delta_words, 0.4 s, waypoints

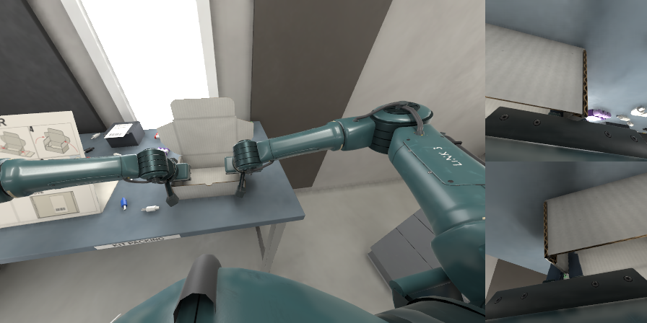R -5 410 423, -7 80 59, -99 -1 -11, 10. L -223 427 395, -6 83 56, -99 0 -11, 9. Base. Camera 448, 0 66 75, 100 0 0

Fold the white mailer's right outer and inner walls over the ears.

R left 1 down 4 away 2 tipaway 0 close 9 L left 2 down 16 away 1 tipaway 3 close 9 B500500500
